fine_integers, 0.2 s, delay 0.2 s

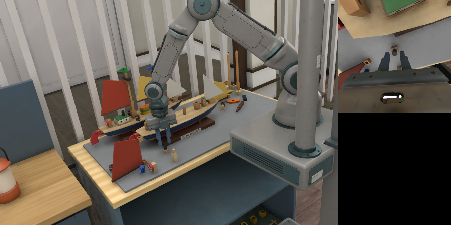R 421 333 63, 0 0 -100, -27 -96 0, 26. Base. Camera -566 868 703, 78 -46 -42, -55 -82 -13
42145,33287,6323,-31116,4258,-71,2620,0,0,0

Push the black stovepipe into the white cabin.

42153,33341,4489,-31109,4259,-80,2620,0,0,0
